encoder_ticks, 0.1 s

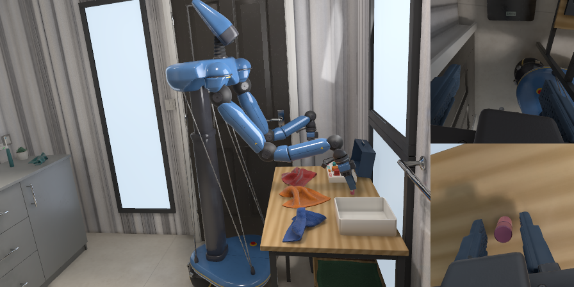R joints -2 30 73 -1 -84 2, 686 -195 46, 34 0 -94, 0 -100 0, 40. L joints 32 16 96 0 -112 -32, 458 449 36, 0 0 -100, 0 -100 0, 94. Torso joints 649. Base. Camera 625 -1838 712, -34 91 -25, 94 32 -11
2023,2391,2884,2039,1093,2075,40,2408,2231,3140,2048,773,1688,94,649,0,0,2048

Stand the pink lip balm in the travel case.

2023,2392,2881,2039,1095,2075,37,2408,2231,3140,2048,773,1688,94,649,0,0,2048
